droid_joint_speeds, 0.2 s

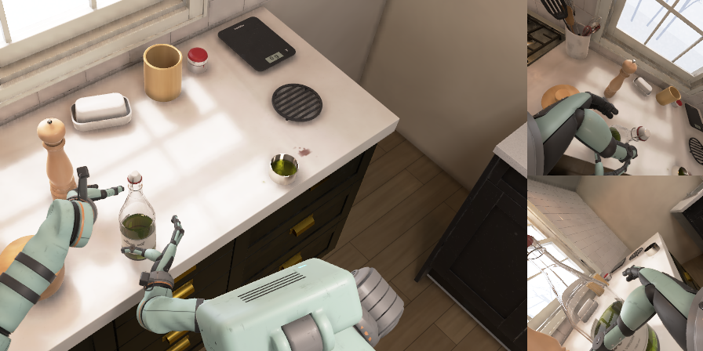R joints 22 8 -45 77 78 102 -25, 522 -146 116, 100 0 3, 0 -100 -3, 81, tips 12 -31 89, 18 109 90, 3 108 93. L joints 72 33 -54 96 -145 74 -64, 538 -63 327, 12 -90 -42, -75 -36 56, 59, tips 12 -3 104, 18 -73 105, 4 -76 105. Torso joints 401. Camera -145 293 1376, 39 -48 -79, -66 -74 12

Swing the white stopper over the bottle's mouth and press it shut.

[-0.37, 0.10, -0.14, 0.53, -0.27, 0.23, -0.27, 0.00, 0.000, 0.000, 0.000, 0.000, 0.000, 0.000, 0.000, 0.000, 0.000, -0.02, 0.09, 0.03, 0.07, 0.05, 0.01, -0.03, 0.07, 0.000, 0.014, 0.000, 0.000, -0.018, 0.000, 0.000, -0.014, 0.000, 0.006]
